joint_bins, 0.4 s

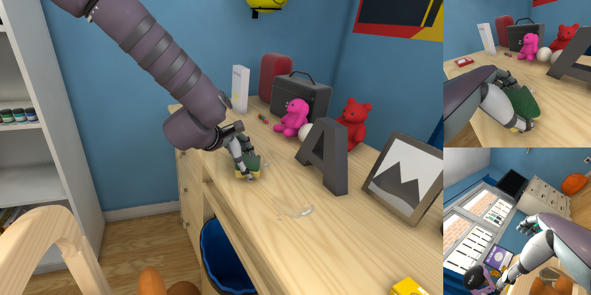R joints -82 83 -54 138 29 -82 137, 541 28 995, 55 82 15, 83 -56 1, 114, tips 15 -24 137, 21 109 141, 4 109 141, -13 110 136, -28 111 118. L joints 26 38 -26 88 76 -29 -11, 489 739 781, 45 33 -83, 36 -92 -16, 71, tips 18 4 140, 21 -82 141, 4 -82 141, -12 -87 136, -28 -77 121. Torso joints 449. Camera 702 208 1146, -43 76 -49, 86 50 2

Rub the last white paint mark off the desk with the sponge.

128 128 128 128 128 128 128 255 128 128 128 128 128 128 128 128 128 128 128 128 128 128 128 125 134 132 117 145 124 112 125 128 128 128 128 128 128 128 128 128 128 128 128 128 128 128 128
